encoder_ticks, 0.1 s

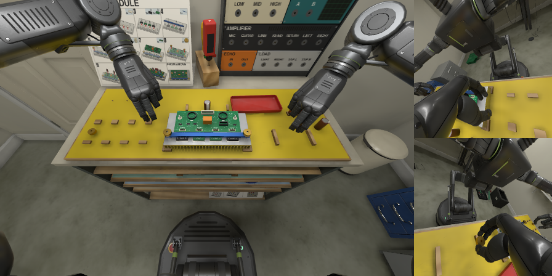R joints 111 58 -87 94 132 -102 -92, 428 -268 96, 0 1 -100, -71 70 0, 17, tips 15 31 124, 23 63 125, 6 62 125, -10 43 56, -22 42 51. L joints 124 40 -106 86 142 -97 -101, 460 174 112, 1 -1 -100, 84 54 0, 28, tips 15 -25 125, 24 -68 126, 7 -68 126, -10 -40 66, -21 -39 59. Torso joints 150. Base. Head 0 45. Camera 180 -1 410, 54 0 -84, 0 -100 0
3305,2713,1053,3122,3556,884,1001,17,15,31,124,23,63,125,6,62,125,-10,43,56,-22,42,51,3453,2498,847,3024,3667,946,895,28,15,-25,125,24,-68,126,7,-68,126,-10,-40,66,-21,-39,59,150,0,0,2048,2048,2560

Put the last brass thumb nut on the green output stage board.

3335,2631,1071,3084,3581,861,1038,2,16,45,120,23,56,123,6,56,123,-10,43,56,-22,42,51,3470,2600,826,3037,3658,950,932,28,15,-25,125,24,-68,126,6,-68,126,-10,-40,66,-21,-39,59,149,0,0,2048,2048,2560
